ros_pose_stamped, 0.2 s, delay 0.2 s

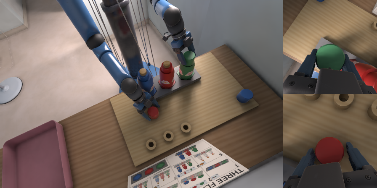R 555 -89 42, 44 25 -86, 50 -87 0, 80. L 425 193 183, 50 17 -85, 33 -94 0, 62. Base. Camera 824 -145 829, -45 5 -89, 41 90 -15
right_pose: {position: {x: 0.5545, y: -0.0892, z: 0.0425}, orientation: {x: -0.933, y: -0.248, z: -0.252, w: 0.067}}
right_gripper: {position: 0.0801}
left_pose: {position: {x: 0.4251, y: 0.1932, z: 0.1835}, orientation: {x: -0.948, y: -0.160, z: -0.270, w: 0.044}}
left_gripper: {position: 0.0623}
base: {forward: 0.0000, left: 0.0000, turn_left: 0.000}

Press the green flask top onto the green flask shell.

right_pose: {position: {x: 0.5575, y: -0.0882, z: 0.0411}, orientation: {x: -0.933, y: -0.248, z: -0.250, w: 0.067}}
left_pose: {position: {x: 0.4236, y: 0.1930, z: 0.1883}, orientation: {x: -0.953, y: -0.157, z: -0.255, w: 0.043}}
left_gripper: {position: 0.0481}
base: {forward: 0.0002, left: 0.0002, turn_left: 0.000}
